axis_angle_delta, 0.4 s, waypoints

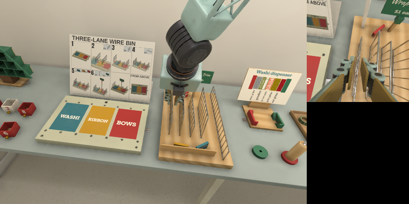R 745 31 116, 31 -28 -91, -67 -74 0, 16. Camera 373 439 603, 57 -46 -68, -59 -80 6

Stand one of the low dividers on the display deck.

position: 0.0 0.0 -3.9; rotation: 0.28 -0.85 0.46 0.2
